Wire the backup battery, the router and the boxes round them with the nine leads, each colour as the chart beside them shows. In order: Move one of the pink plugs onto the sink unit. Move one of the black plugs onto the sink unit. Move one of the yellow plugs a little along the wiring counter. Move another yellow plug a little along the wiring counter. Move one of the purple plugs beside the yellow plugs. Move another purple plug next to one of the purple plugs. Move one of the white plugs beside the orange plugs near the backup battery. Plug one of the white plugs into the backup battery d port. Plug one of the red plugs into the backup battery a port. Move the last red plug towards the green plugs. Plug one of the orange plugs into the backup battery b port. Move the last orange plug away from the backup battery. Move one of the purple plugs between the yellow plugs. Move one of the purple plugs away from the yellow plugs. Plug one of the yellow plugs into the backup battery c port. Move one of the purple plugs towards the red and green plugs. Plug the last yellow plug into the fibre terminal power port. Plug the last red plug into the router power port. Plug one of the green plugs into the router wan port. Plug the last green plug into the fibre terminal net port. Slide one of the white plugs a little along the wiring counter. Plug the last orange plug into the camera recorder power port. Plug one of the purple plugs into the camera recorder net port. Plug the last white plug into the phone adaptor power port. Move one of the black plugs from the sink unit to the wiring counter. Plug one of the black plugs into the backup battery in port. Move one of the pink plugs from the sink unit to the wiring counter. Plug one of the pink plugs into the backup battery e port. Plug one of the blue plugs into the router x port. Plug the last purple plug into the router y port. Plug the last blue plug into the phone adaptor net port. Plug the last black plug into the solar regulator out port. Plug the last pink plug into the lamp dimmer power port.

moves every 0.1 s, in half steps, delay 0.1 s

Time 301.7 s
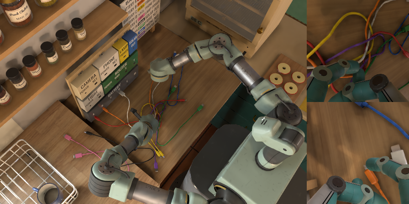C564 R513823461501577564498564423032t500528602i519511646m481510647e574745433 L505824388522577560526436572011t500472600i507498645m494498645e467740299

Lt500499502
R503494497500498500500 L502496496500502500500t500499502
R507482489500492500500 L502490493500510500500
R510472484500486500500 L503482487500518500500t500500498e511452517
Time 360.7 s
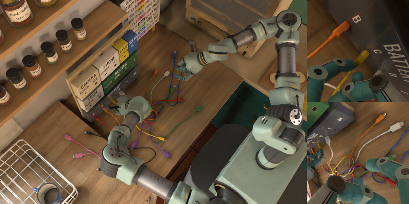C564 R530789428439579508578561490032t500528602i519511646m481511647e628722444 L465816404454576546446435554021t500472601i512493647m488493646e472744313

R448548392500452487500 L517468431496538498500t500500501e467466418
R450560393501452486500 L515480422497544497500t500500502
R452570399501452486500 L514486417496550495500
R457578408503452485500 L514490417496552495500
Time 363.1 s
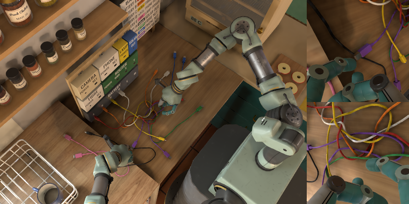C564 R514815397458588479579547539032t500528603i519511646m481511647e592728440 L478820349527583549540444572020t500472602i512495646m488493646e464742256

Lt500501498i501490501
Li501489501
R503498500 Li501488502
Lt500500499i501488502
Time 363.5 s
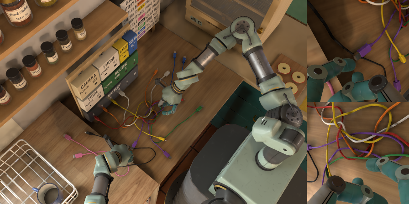C564 R515815397457588479579547539032t500528602i519511646m481511647e592728440 L478820349527583549541444572021t500472600i512493646m488493646e464742256

hold
Lt500500501i500490502
Li500491502
Lt500500502i500493502
Lt500499502i499495501
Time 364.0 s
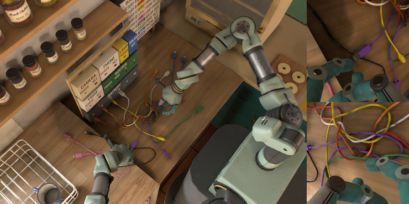C564 R515815397457588479579547539032t500528602i519511646m481511647e592728440 L478820349527583549541444572021t500472601i512492648m488493646e464742256

Li507490501m494497501
Li504491499
Lt500500499m494497500
Lt500501498i503489499
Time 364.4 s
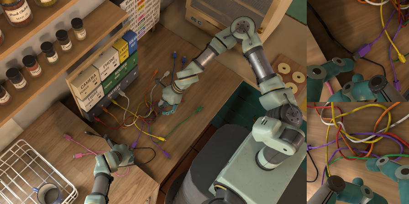C564 R515815397457588479579547539032t500528603i519511646m481511647e592728440 L478820349527583549541444572026t500471602i512492645m483490647e464742256

Li505487501
Li507485502
Li510483504
Lt500500501i510483504
Lt500499502i510483504
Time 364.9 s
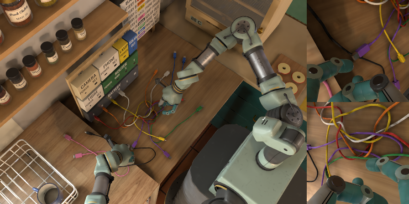C564 R515815397457588479579547539032t500528602i519511646m481511647e592728440 L479820349527583549541444572028t500472601i514491645m482490646e464742256

Li510483504
Li510484504
hold
Li510485504
hold
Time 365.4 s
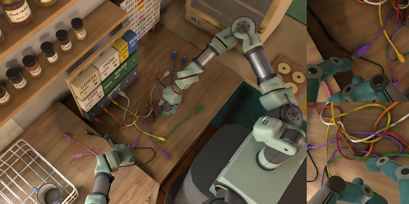C564 R515815397457588479579547539032t500528602i519511646m481511647e592728440 L479820349527583549541444572029t500471602i515489646m482490646e464741256

L493506495497498500500i510486504
L495510504493498504500i511486504
L500516516485498507500i512486504
L513524534473500515500i513485504
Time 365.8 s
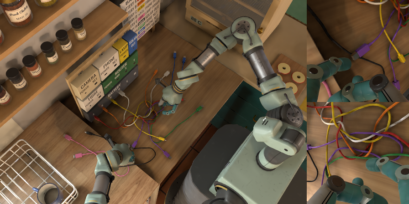C564 R515815397457588479579547539032t500528603i519511646m481511647e592728440 L479820350525585547542447573031t500471602i517488648m482490646e464740258

L526530546463502518500
L536534556458504522500i507489501
L538532557458504522500i498499498e513478662
L534528547467504520500e517496635
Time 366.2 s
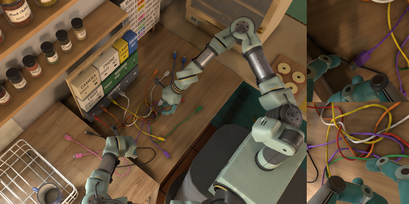C564 R514816397458588479579547539032t500528602i519511646m481511647e592728440 L483826357517595528548467581040t500471602i526477650m482490646e464734281

L525528533476502515500
L517526517
L508520506
L504516499498500501500
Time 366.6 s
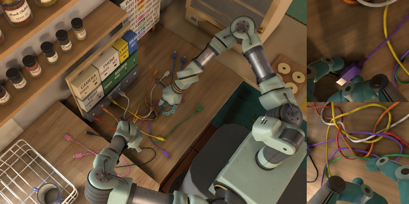C564 R515815397457588479579547539032t500528603i519511646m481511647e592728440 L485829362510598518551480584037t500471602i521480647m482490646e465735293

hold
hold
Li502500502
hold
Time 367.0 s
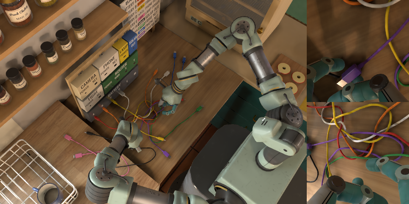C564 R515815397457588479579547539032t500528602i519511646m481511647e592728440 L485830362509598517551481584036t500471602i520480646m482490646e466735294

L507512496
hold
Li507503501m512507497
Li496510502m513507496
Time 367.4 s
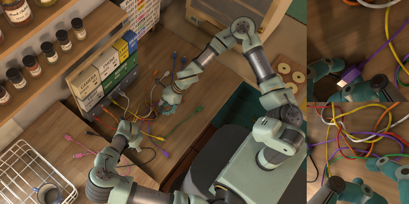C564 R515815397457588479579547539032t500528602i519511646m481511647e592728440 L485830362509598517551481584035t500471602i520480646m483490646e466734294

Li494511501m513507495
Lm513507494
Lm513506493
Lm515504492
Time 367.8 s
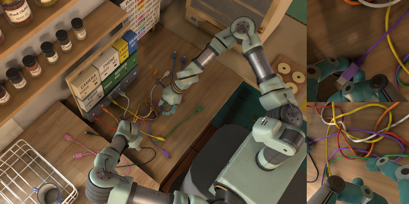C564 R515815397458588479579547539032t500528602i519511646m481511647e592728440 L485830362509598517551481584021t500471602i517486647m495501642e466735294

Lm517501491
Lm519497489
Lt500500499m518497489
Lt500501498m512493494
